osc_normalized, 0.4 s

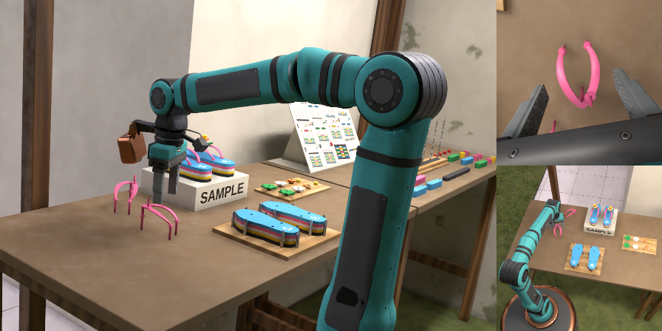R 550 132 105, 0 0 -100, -66 75 0, 76. Camera -636 732 526, 80 -55 -25, -54 -83 11

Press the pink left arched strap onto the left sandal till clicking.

[0.004, -0.004, -0.209, 0.000, 0.000, 0.000, -0.38]
